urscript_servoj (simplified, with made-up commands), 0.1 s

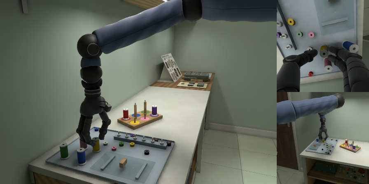R joints 100 40 -119 88 -68 8 64, 843 -331 62, 0 0 -100, 28 96 0, 33, tips 0 -28 177, 15 27 178, -15 27 178. Torso joints 708. Base. Camera 408 299 450, 36 -90 -26, -93 -37 -1
servoj([1.7499, 0.6931, -2.0734, 1.5371, -1.1922, 0.1428, 1.1225])
rq_move(200)
set_thumb([0.000, -0.028, 0.177])
set_index([0.015, 0.027, 0.178])
set_middle([-0.015, 0.027, 0.178])
set_torso([0.708])
set_base([0.000, 0.000, 0.0000])

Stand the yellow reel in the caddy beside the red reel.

servoj([1.7503, 0.6940, -2.0731, 1.5379, -1.1910, 0.1419, 1.1224])
rq_move(202)
set_thumb([0.000, -0.026, 0.177])
set_index([0.015, 0.026, 0.178])
set_middle([-0.015, 0.025, 0.178])
set_base([0.000, 0.000, 0.0001])
